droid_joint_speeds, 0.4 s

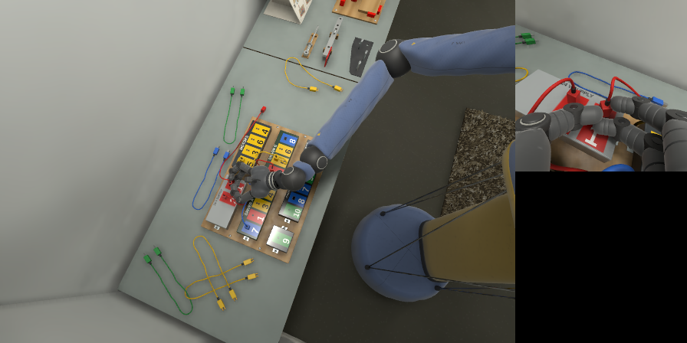R joints 37 34 -68 96 14 -61 143, 914 -136 934, 82 -7 -57, 1 -99 13, 0, tips 0 -9 159, 15 21 162, -15 0 158. Torso joints 936. Base. Camera 749 168 2005, 6 -32 -95, -100 -5 -5

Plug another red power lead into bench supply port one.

[0.00, 0.00, 0.00, -0.01, 0.01, 0.01, 0.00, 1.00, 0.000, 0.000, 0.000, 0.000, 0.000, 0.000, 0.000, 0.000, 0.000, 0.000, 0.000, 0.000, 0.000]
